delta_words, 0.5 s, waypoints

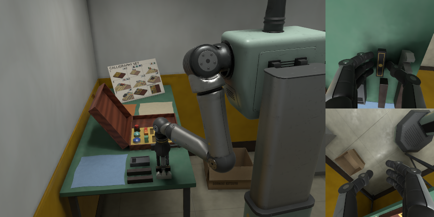R 506 701 1380, 0 100 0, -46 0 -89, 30, tips 0 -25 145, 23 23 147, 0 23 146, -23 23 146. L -30 831 1106, 0 100 5, 5 4 -100, 28, tips 0 24 145, 23 -22 147, 0 -22 146, -23 -22 147. Base. Camera 858, -2 42 91, 100 4 0

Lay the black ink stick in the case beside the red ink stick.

R right 0 close 1t500500500i500500499m500500500r500499499 L right 0 close 16t500493500i500511500m500509500r500511500
